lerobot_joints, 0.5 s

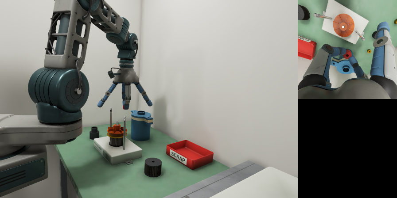R joints 39 -55 7 110 0 62 -39, 517 -11 186, 1 0 -100, 57 82 1, 18, tips 0 -18 157, 107 0 151, 0 19 157, -107 0 151. Torso joints 580. Base. Camera -60 -621 375, 75 63 -19, 65 -76 5
{"j1.pos": 39.0, "j2.pos": -55.0, "j3.pos": 7.1, "j4.pos": 110.4, "j5.pos": 0.3, "j6.pos": 62.0, "j7.pos": -39.2, "grip.pos": 11, "thumb_x.pos": 0.0, "thumb_y.pos": -18.2, "thumb_z.pos": 156.7, "index_x.pos": 107.1, "index_y.pos": 0.0, "index_z.pos": 151.5, "middle_x.pos": 0.0, "middle_y.pos": 18.5, "middle_z.pos": 156.7, "ring_x.pos": -107.2, "ring_y.pos": 0.0, "ring_z.pos": 151.5, "t1.pos": 580.1, "forward.pos": 0.0, "left.pos": 0.0, "turn_left.pos": 0.0}

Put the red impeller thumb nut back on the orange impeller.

{"j1.pos": 44.7, "j2.pos": -61.2, "j3.pos": -1.8, "j4.pos": 127.1, "j5.pos": 0.1, "j6.pos": 54.7, "j7.pos": -41.2, "grip.pos": 2, "thumb_x.pos": 0.0, "thumb_y.pos": -7.6, "thumb_z.pos": 151.8, "index_x.pos": 109.7, "index_y.pos": 0.0, "index_z.pos": 150.4, "middle_x.pos": 0.0, "middle_y.pos": 1.8, "middle_z.pos": 147.8, "ring_x.pos": -109.7, "ring_y.pos": 0.0, "ring_z.pos": 150.4, "t1.pos": 580.1, "forward.pos": 0.1, "left.pos": 0.0, "turn_left.pos": 0.0}
